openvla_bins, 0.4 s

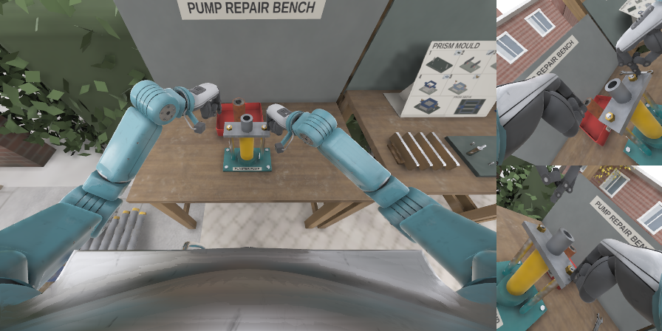R 75 -138 592, -15 20 97, -42 -90 12, 0, tips 21 44 80, 18 43 123, 6 44 75. L -98 -176 539, 18 21 96, -43 89 -11, 0, tips 21 -44 80, 17 -48 125, 6 -44 74. Base. Head 0 58. Camera 650, 0 -53 -85

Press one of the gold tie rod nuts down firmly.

123 118 134 128 128 128 0 128 128 128 128 132 129 128 128 128 128 128 128 128 128 128 0 128 128 128 128 128 128 128 128 128 128 128 128 128 128
